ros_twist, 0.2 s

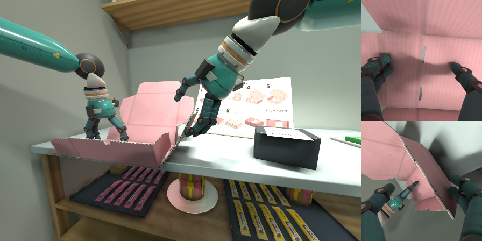R 483 85 924, 41 63 -66, -50 -45 -74, 96, tips 0 -57 146, 12 56 146, -12 55 147. L 515 360 820, 23 3 -97, 3 -100 -2, 104, tips 0 61 146, 12 -60 147, -12 -60 146. Base. Head 14 8. Camera 180 22 947, 96 24 -14, 24 -97 0

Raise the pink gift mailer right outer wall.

right_twist: {linear: {x: 0.018, y: 0.080, z: 0.054}, angular: {x: 0.09, y: -0.45, z: 0.89}}
right_gripper: {position: 0.094}
right_thumb: {thumb_x: 0.000, thumb_y: 0.000, thumb_z: 0.000}
right_index: {index_x: 0.000, index_y: 0.000, index_z: 0.000}
right_middle: {middle_x: 0.000, middle_y: 0.000, middle_z: 0.000}
left_twist: {linear: {x: 0.000, y: 0.000, z: 0.000}, angular: {x: 0.00, y: 0.00, z: 0.00}}
left_gripper: {position: 0.105}
left_thumb: {thumb_x: 0.000, thumb_y: 0.000, thumb_z: 0.000}
left_index: {index_x: 0.000, index_y: 0.000, index_z: 0.000}
left_middle: {middle_x: 0.000, middle_y: 0.000, middle_z: 0.000}
cmd_vel: {linear: {x: 0.000, y: 0.000}, angular: {z: 0.00}}
head: {pan: 0.00, tilt: 0.00}
